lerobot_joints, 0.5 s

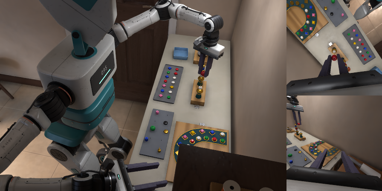R joints 110 101 -117 123 -49 22 -51, 483 -289 180, 73 61 -31, 64 -76 0, 60. L joints 114 44 -102 79 106 -99 102, 521 289 192, 0 0 -100, -92 39 0, 24. Torso joints 320. Base. Camera 590 -728 990, -25 67 -70, 94 35 0
{"right_j1.pos": 110.2, "right_j2.pos": 101.1, "right_j3.pos": -116.8, "right_j4.pos": 123.5, "right_j5.pos": -49.5, "right_j6.pos": 21.7, "right_j7.pos": -50.6, "right_grip.pos": 47, "left_j1.pos": 114.5, "left_j2.pos": 43.9, "left_j3.pos": -101.6, "left_j4.pos": 79.1, "left_j5.pos": 106.3, "left_j6.pos": -98.8, "left_j7.pos": 101.7, "left_grip.pos": 18, "t1.pos": 320.5, "forward.pos": 0.0, "left.pos": 0.0, "turn_left.pos": 0.0}

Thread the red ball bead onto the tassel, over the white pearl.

{"right_j1.pos": 110.2, "right_j2.pos": 101.1, "right_j3.pos": -116.8, "right_j4.pos": 123.5, "right_j5.pos": -49.5, "right_j6.pos": 21.7, "right_j7.pos": -50.5, "right_grip.pos": 47, "left_j1.pos": 111.5, "left_j2.pos": 45.1, "left_j3.pos": -102.0, "left_j4.pos": 81.9, "left_j5.pos": 104.6, "left_j6.pos": -95.6, "left_j7.pos": 102.9, "left_grip.pos": 16, "t1.pos": 320.5, "forward.pos": -0.2, "left.pos": 0.0, "turn_left.pos": 0.0}
